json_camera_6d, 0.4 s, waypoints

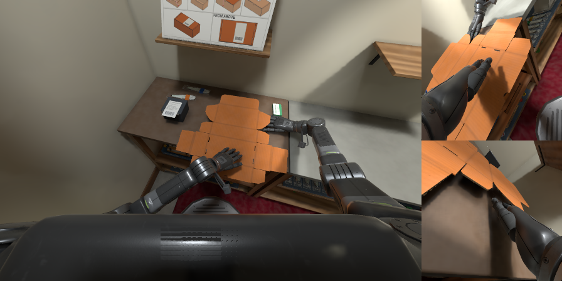R 351 -54 824, -19 23 95, -87 -50 -5, 28, tips 56 104 75, 26 141 100, 4 154 102, -17 144 97, -40 121 88. L 69 137 675, 5 48 88, -73 61 -29, 28, tips 55 -104 75, 27 -143 97, 4 -150 106, -18 -145 97, -40 -122 85. Base. Head 0 58. Camera 1410, 0 -52 -86
{"right": {"position": [0.351, -0.054, 0.824], "rotation": [-0.462, 0.836, -0.296, -0.866, -0.497, -0.052], "gripper": 0.028, "thumb": [0.056, 0.104, 0.075], "index": [0.026, 0.141, 0.100], "middle": [0.004, 0.154, 0.102], "ring": [-0.017, 0.144, 0.097], "little": [-0.040, 0.121, 0.088]}, "left": {"position": [0.069, 0.137, 0.675], "rotation": [0.676, 0.629, -0.384, -0.735, 0.614, -0.289], "gripper": 0.028, "thumb": [0.055, -0.104, 0.075], "index": [0.027, -0.143, 0.097], "middle": [0.004, -0.150, 0.106], "ring": [-0.018, -0.145, 0.097], "little": [-0.040, -0.122, 0.085]}, "base": [0.000, 0.000, 0.000], "head": [0.000, 1.013]}

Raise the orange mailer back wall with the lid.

{"right": {"position": [0.350, -0.054, 0.823], "rotation": [-0.462, 0.836, -0.295, -0.866, -0.497, -0.053], "gripper": 0.028, "thumb": [0.056, 0.103, 0.075], "index": [0.027, 0.144, 0.096], "middle": [0.004, 0.154, 0.102], "ring": [-0.017, 0.144, 0.097], "little": [-0.039, 0.123, 0.085]}, "left": {"position": [0.075, 0.146, 0.706], "rotation": [0.690, 0.619, -0.376, -0.722, 0.628, -0.290], "gripper": 0.028, "thumb": [0.056, -0.103, 0.075], "index": [0.027, -0.143, 0.097], "middle": [0.004, -0.154, 0.101], "ring": [-0.018, -0.145, 0.098], "little": [-0.040, -0.122, 0.085]}, "base": [0.000, 0.000, 0.000], "head": [0.000, 1.013]}
